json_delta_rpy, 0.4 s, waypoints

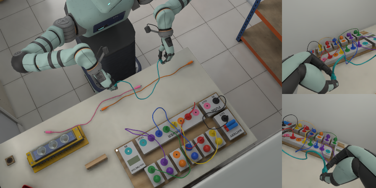R 561 -163 1043, 8 42 -91, 98 -18 0, 1, tips 12 30 105, 13 51 105, 6 38 55. L 561 78 1042, 7 -41 -91, -99 -17 0, 2, tips 12 -28 104, 14 -49 106, 5 -37 56. Base. Camera 1078 -317 2180, -34 19 -92, 50 86 -1

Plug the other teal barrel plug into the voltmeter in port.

{"right": {"position": {"x": -0.3, "y": -1.7, "z": 0.0}, "rotation": {"roll": 0.1, "pitch": 0.0, "yaw": 0.0}, "grip": 0.00, "thumb": {"thumb_x": 1.0, "thumb_y": 5.4, "thumb_z": -1.4}, "index": {"index_x": 0.7, "index_y": -5.1, "index_z": -1.5}, "middle": {"middle_x": 0.0, "middle_y": 0.0, "middle_z": 0.1}}, "left": {"position": {"x": -0.3, "y": -1.7, "z": 0.3}, "rotation": {"roll": 0.1, "pitch": 0.0, "yaw": 0.0}, "grip": 0.00, "thumb": {"thumb_x": 1.3, "thumb_y": -5.3, "thumb_z": -0.8}, "index": {"index_x": 0.5, "index_y": 4.9, "index_z": -1.5}, "middle": {"middle_x": 0.0, "middle_y": 0.0, "middle_z": 0.1}}, "base": {"forward": 0.6, "left": -65.6, "turn_left": -0.1}}
